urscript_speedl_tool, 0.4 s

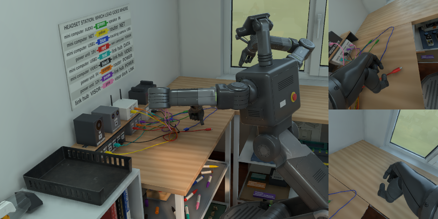R 404 640 2174, -40 91 8, 20 0 98, 6, tips 18 32 107, 18 63 107, 7 44 74, -10 40 66, -21 39 59. L 152 862 1872, 17 99 2, 12 0 -99, 7, tips 17 -32 107, 18 -63 108, 6 -44 74, -10 -40 66, -22 -39 60. Base. Camera 907, -2 38 92, 100 6 0

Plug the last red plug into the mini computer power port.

speedl(in_tool([0.000, 0.000, 0.000, 0.00, 0.00, 0.00]), a=5) # right
rq_move(239) # right
set_thumb([0.000, 0.000, 0.000]) # right
set_index([0.000, 0.000, 0.000]) # right
set_middle([0.000, 0.000, 0.000]) # right
set_ring([0.000, 0.000, 0.000]) # right
set_little([0.000, 0.000, 0.000]) # right
speedl(in_tool([0.013, -0.004, 0.030, 0.00, 0.00, 0.00]), a=5) # left
rq_move(238) # left
set_thumb([0.000, 0.000, 0.000]) # left
set_index([0.000, 0.000, 0.000]) # left
set_middle([0.000, 0.000, 0.000]) # left
set_ring([0.000, 0.000, 0.000]) # left
set_little([0.000, 0.000, 0.000]) # left
set_base([0.000, 0.000, 0.000])
